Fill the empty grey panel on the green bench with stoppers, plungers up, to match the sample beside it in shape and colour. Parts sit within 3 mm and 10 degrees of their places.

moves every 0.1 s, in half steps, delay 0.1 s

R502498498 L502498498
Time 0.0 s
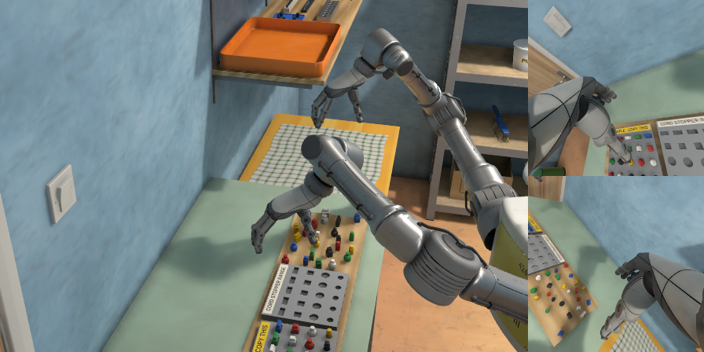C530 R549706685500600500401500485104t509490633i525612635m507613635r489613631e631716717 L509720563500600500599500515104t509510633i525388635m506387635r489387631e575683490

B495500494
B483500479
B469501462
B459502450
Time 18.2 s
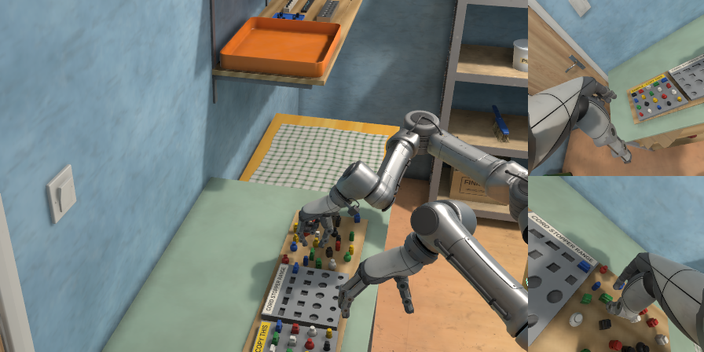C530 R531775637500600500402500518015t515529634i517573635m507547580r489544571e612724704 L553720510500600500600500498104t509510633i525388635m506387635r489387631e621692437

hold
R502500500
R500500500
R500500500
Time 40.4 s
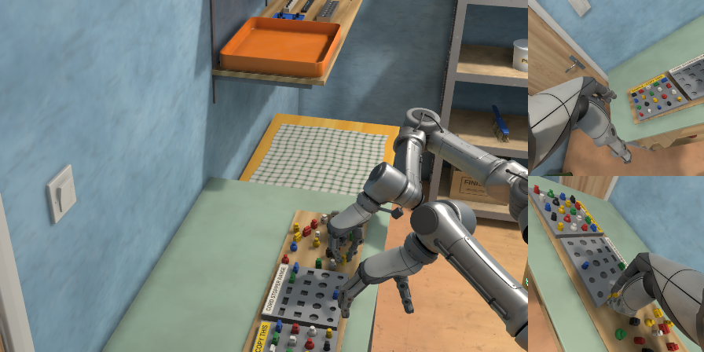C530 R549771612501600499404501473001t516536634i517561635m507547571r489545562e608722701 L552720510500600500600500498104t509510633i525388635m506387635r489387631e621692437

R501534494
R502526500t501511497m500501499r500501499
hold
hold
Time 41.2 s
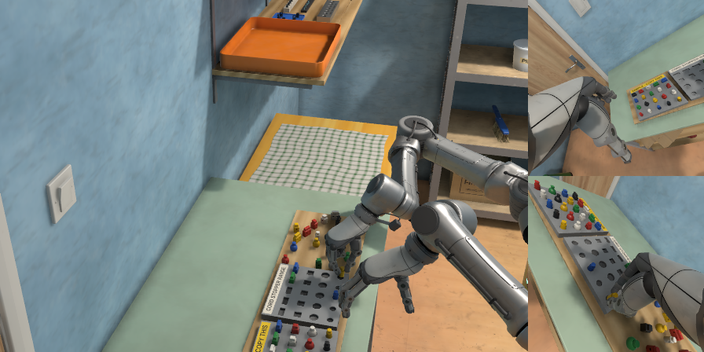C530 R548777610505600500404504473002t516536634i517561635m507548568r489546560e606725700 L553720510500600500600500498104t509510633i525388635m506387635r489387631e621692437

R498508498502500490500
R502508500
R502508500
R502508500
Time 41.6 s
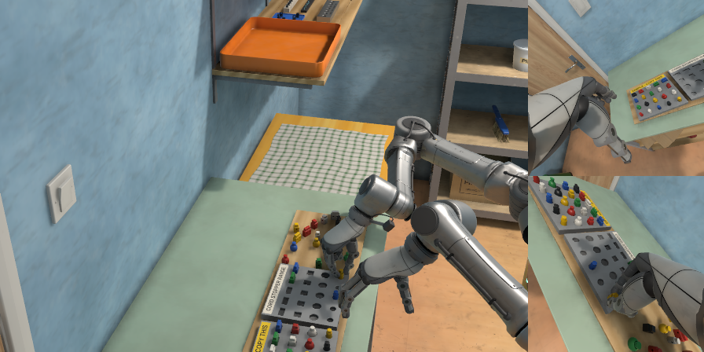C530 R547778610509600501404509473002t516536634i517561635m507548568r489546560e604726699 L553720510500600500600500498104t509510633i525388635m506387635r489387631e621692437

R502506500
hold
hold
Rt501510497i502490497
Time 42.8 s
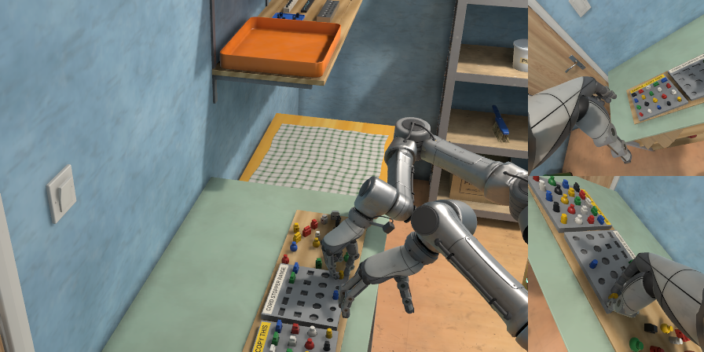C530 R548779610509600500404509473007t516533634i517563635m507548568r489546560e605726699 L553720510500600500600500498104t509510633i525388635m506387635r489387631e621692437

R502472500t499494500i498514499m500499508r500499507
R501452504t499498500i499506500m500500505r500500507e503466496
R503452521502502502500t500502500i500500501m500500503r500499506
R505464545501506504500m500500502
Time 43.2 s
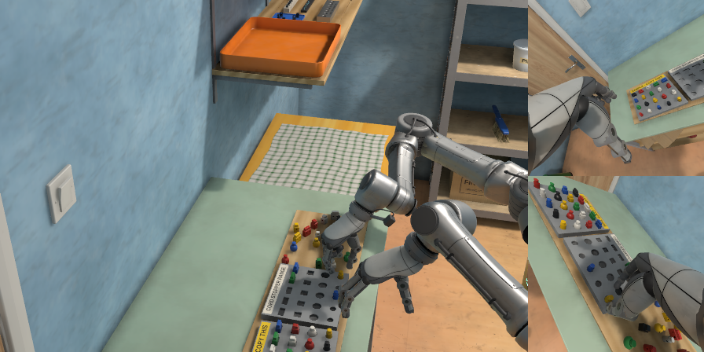C530 R547772611508600501404508474017t515527634i516575635m507547575r489545568e606721700 L553720510500600500600500498104t509510633i525388635m506387635r489387631e621692437

R509484583499510506500r500499503
R510500613499512506500m500500502
R511514628499514508500m499500502
R512524624499514508500m499500502
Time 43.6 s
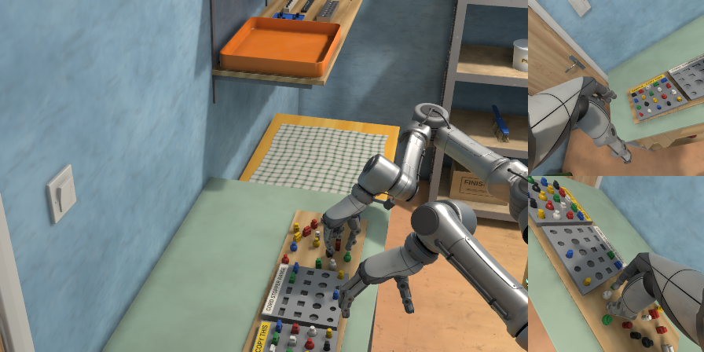C530 R549771632504600500402504482015t515529634i516573636m507547577r489544571e624719711 L553720510500600500600500498104t509510633i525388635m506387635r489387631e621692437

R509524593499510506500m500500502
R505516556501506504500m500500502
R502508523502504502500
R503502507
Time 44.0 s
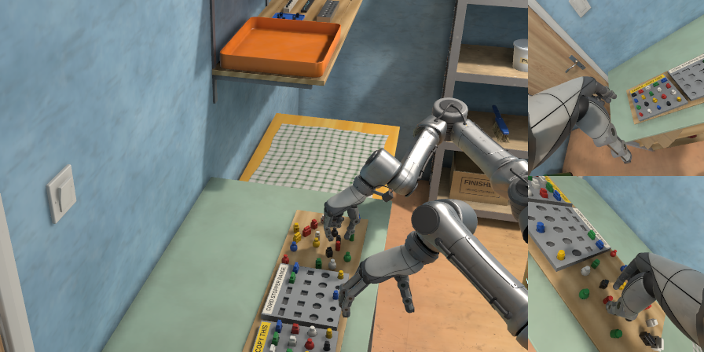C530 R550775646500600499401500487015t515529634i517573636m507547579r489544571e635719717 L553720510500600500600500498104t509510633i525388635m506387635r489387631e621692437

hold
hold
R500520498t500501500i500497500e492506499
R500540498t501504500i500494500
R500532498
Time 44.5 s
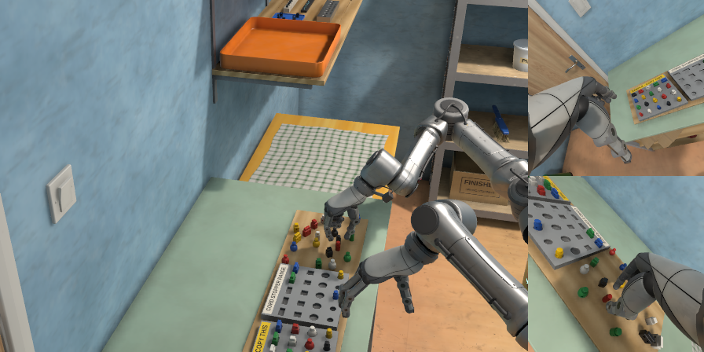C530 R550778646500600500401500487014t515529634i517572636m507547580r489544571e634720717 L553720510500600500600500498104t509510633i525388635m506387635r489387631e621692437

Rt500504500i500494499
Rt500503501i500494500
Rt500503500i500495500
Rt501504500i501495500
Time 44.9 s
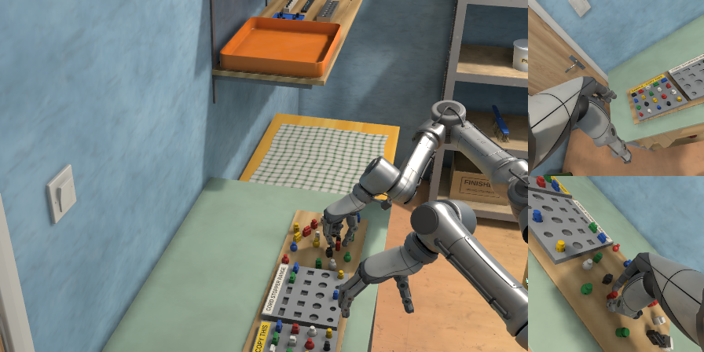C530 R550781646500600499401500487006t516534635i517565636m507547580r489544571e634721717 L553720510500600500600500498104t509510633i525388635m506387635r489387631e621692437

Rt501506500i501494500
R502492500t500501499i500498499
R502480500t501505498i501494497m500500499r500500499
R502458500t501509497i502490496m500500497r500500497
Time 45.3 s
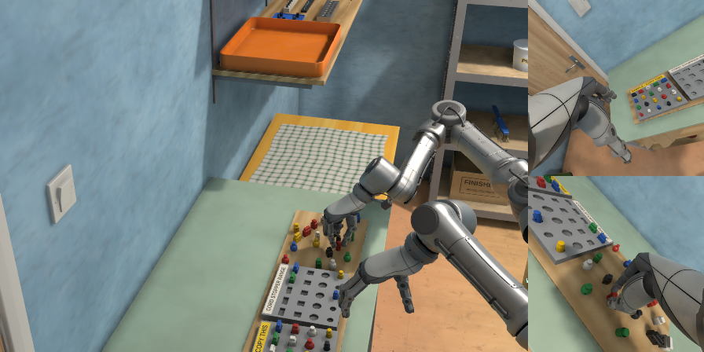C530 R550781646500600499401500487003t516536635i517562637m507547580r489544571e634721717 L553720510500600500600500498104t509510633i525388635m506387635r489387631e621692437

R501442496t501512496i502489496
R499446482t501511497m500500497r500500497
R496462461t501511497m500500497r500500497
R490480423t501510497m500500497r500500497
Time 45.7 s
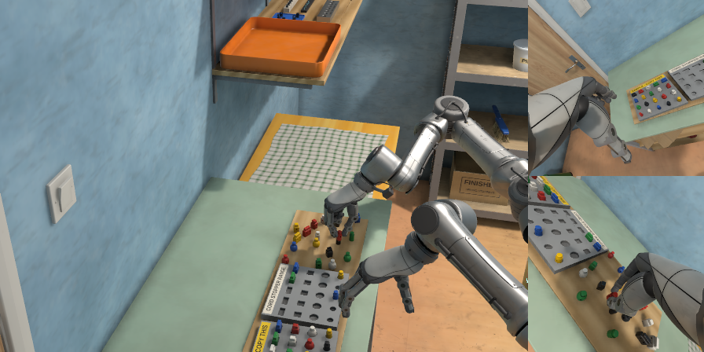C530 R549770644500600499401500487001t516536634i518561635m507547576r489544568e632717715 L553720510500600500600500498104t509510633i525388635m506387635r489387631e621692437

R484492390t501511497m500500497r500500497e397516449
R481498371500498500500t501511497m500500497r500501497
R481498367
R483498370t501510497m500500497r500501497
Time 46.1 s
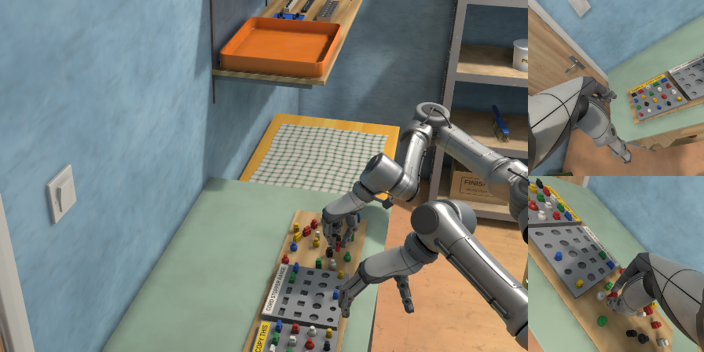C530 R546769621501600499401501487001t516536634i518561635m507547573r489544564e610721702 L552720510500600500600500498104t509510633i525388635m506387635r489387631e621692437

R483498371
R483500371t501510497m500500497r500501498e405512397
R483502371500498502500e416506393
R483504371t501511497m500501498r500502499e425506386
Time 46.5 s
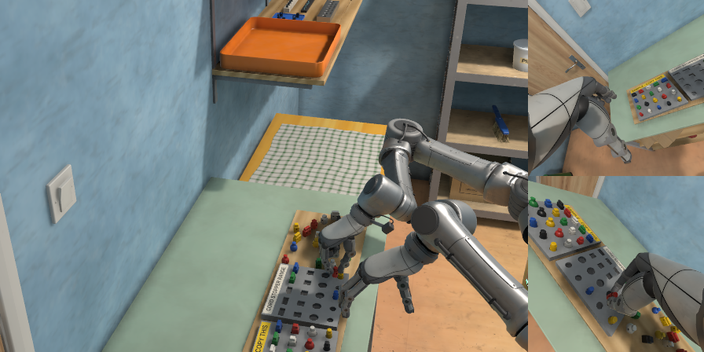C530 R541769594501600500401501487002t516536634i518561635m507547570r489545561e590723681 L553720510500600500600500498104t509510633i525388635m506387635r489387631e621691437

R484506376e436510386
R489506407
R493506444
R498520477
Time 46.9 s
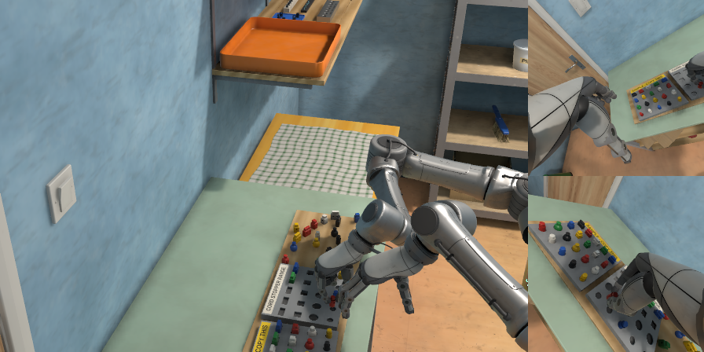C530 R538771571501600500401501486002t516536634i518561635m507548568r489547560e580724663 L552720510500600500600500498104t509510633i525388635m506387635r489387631e621692437

R501532494
R502526502
hold
hold
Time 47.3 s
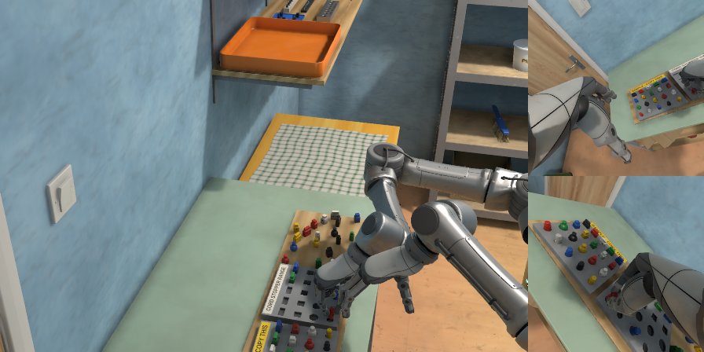C530 R538776569500600500401500486002t516536634i518561635m507548568r489547560e579728662 L553720510500600500600500498104t509510633i525388635m506387635r489387631e621692437

hold
hold
hold
R501500504
hold
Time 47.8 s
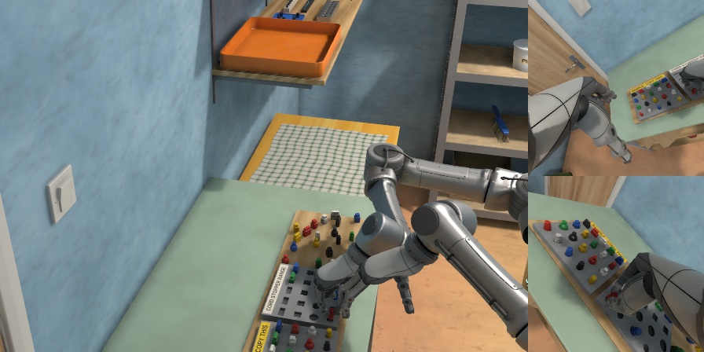C530 R538776569500600499401500486002t516536634i518561635m507548568r489547560e580728662 L553720510500600500600500498104t509510633i525388635m506387635r489387631e621692437

R501498504
hold
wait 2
R502500500500500498500
R500504500503498494500
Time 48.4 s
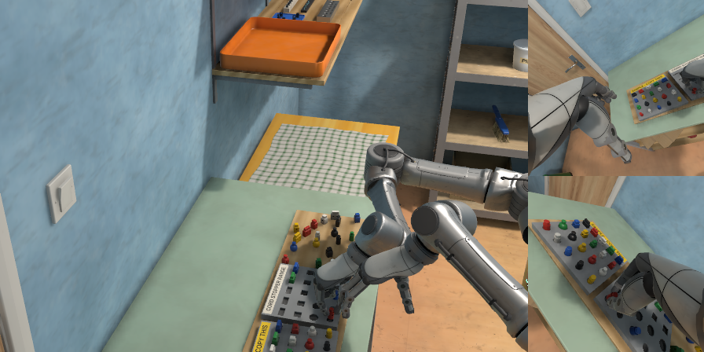C530 R538776570500600499401500486002t516536634i518561635m507548568r489547560e580728662 L553720510500600500600500498104t509510633i525388635m506387635r489387631e621692437

R500508500503498494500
R500510500
R502510502
R502510502
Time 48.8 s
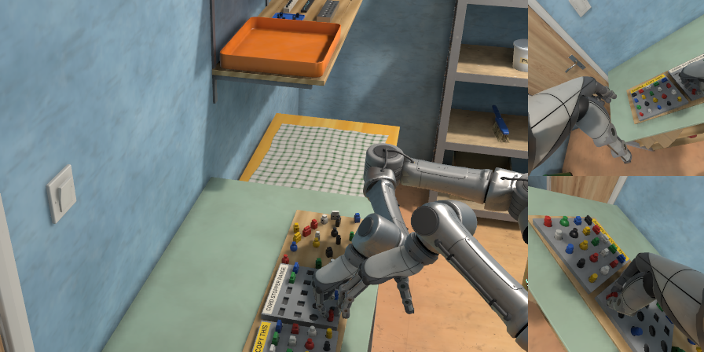C530 R538778569503600501401503485002t516536634i518561635m507548568r489547560e579729661 L553720510500600500600500498104t509510633i525388635m506387635r489387631e621692437

R504508503
hold
hold
R502500500t501509497i501491497
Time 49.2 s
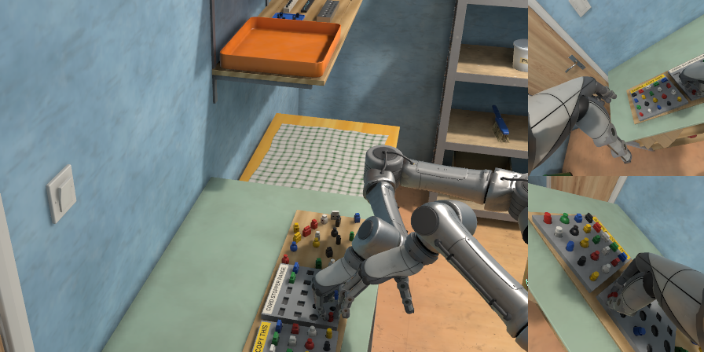C530 R538779570503600501401503485002t516537634i518561635m507548568r489547560e579730662 L553720510500600500600500498104t509510633i525388635m506387635r489387631e621692437

Rt501504499i501496499
Rt500499500i501500500
Ri500501500
Rt500499500
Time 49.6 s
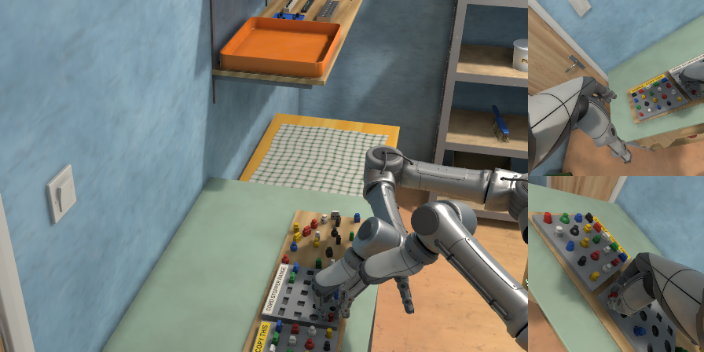C530 R538779569503600501401503485004t516535634i518563636m507548568r489547560e579730661 L553720510500600500600500498104t509510633i525388635m506387635r489387631e621692437

Rt500499500i499501500
R502496502t500498500i500502500
R502490502t499495500i499507500m500500502r500499502
R502470502t499494500i499509500m500499505r500498505
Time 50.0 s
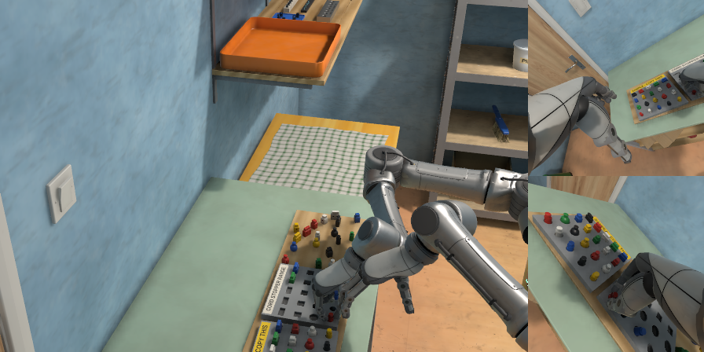C530 R538779569503600501401503485006t516534634i517564636m507548568r489547560e579729661 L553720510500600500600500498104t509510633i525388635m506387635r489387631e621692437

R501452504i499507500m500499504r500499506e502466500
R502452523t500498500m500499507r500499506
R502464547m500500506r500499505
R501482583m500500506r500498504
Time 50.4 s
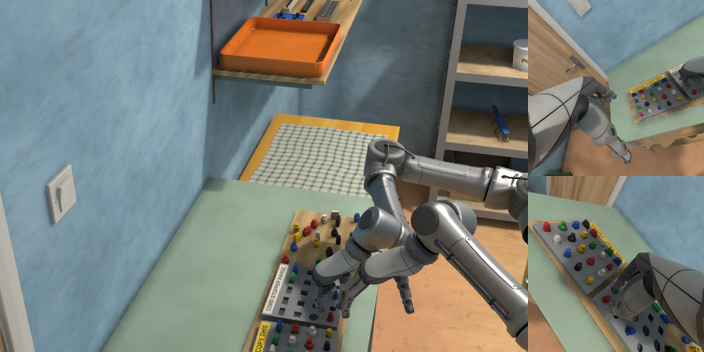C530 R538771572503600501401503485015t515529634i516573636m507547575r489545567e581723666 L553720510500600500600500498104t509510633i525388635m506387635r489387631e621691437

R498492613m500500502r500499503
R499498628m500500502
R501500628500498502500r500500501e571496601
R501500628e578492596
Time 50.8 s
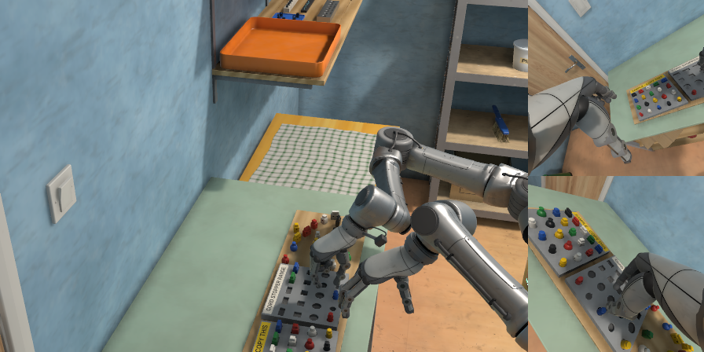C530 R537770595503600501401503485015t515528634i516573636m507547579r489544571e594723687 L553720510500600500600500498104t509510633i525388635m506387635r489387631e621692437

R499498628e581494588
R499500628500500500500e582496578
R499502628500498500500e586492571
R500504626e587486563
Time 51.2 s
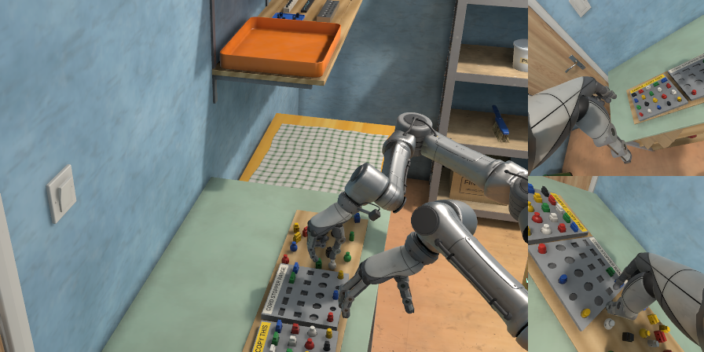C530 R537770622501600500401502484015t515528634i516573636m507547580r489544571e612721704 L553720510500600500600500498104t509510633i525388635m506387635r489387631e621692437

R500506626500500502500
R500514626498500502500
R501520620
R502520589
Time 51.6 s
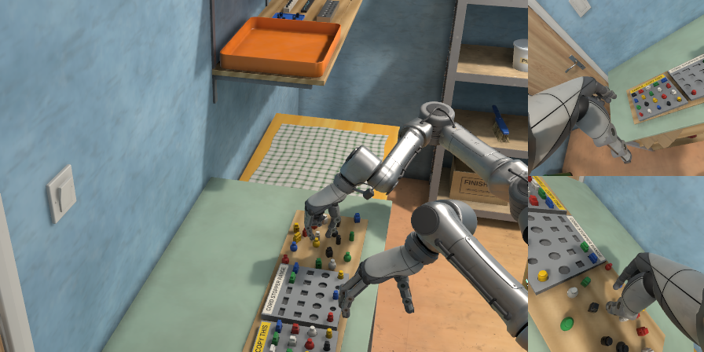C530 R536772645501600499402501483015t515528634i516573636m507547580r489544571e626720712 L553720510500600500600500498104t509510633i525388635m506387635r489387631e621692437

R501516555
R500508524
hold
hold
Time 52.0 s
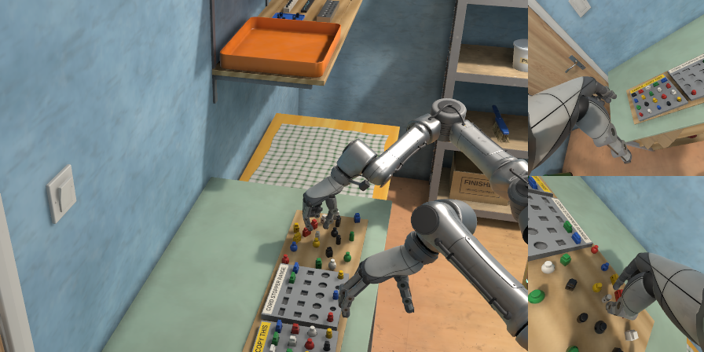C530 R536776659501600499402501483015t515528634i516573636m507547580r489544571e633719716 L553720510500600500600500498104t509510633i525388635m506387635r489387631e621692437

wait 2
R502498498
R503498496
R503498494
hold
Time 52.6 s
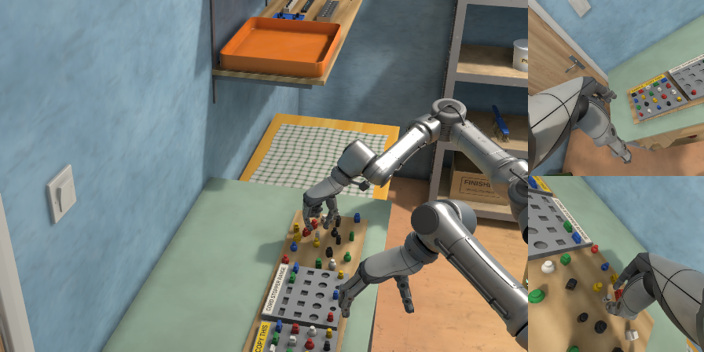C530 R536776658501600499401501483015t515528634i516573636m507547580r489544571e633719716 L553720510500600500600500498104t509510633i525388635m506387635r489387631e621692437

hold
hold
R500520500t501503500i500496500
R500538500t501504500i500494500
R502532498t501504500
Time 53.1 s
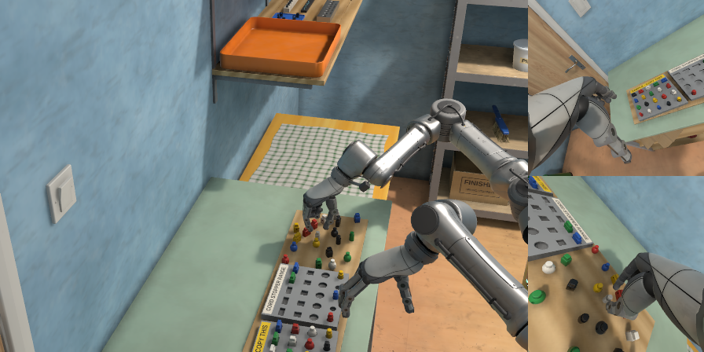C530 R536779658501600499401501483013t515530634i516571636m507547580r489544571e633721716 L553720510500600500600500498104t509510633i525388635m506387635r489387631e621692437

R502510498t500504500i500494500
Ri501494500
Rt501503500i501494500
Rt501503500i501494500
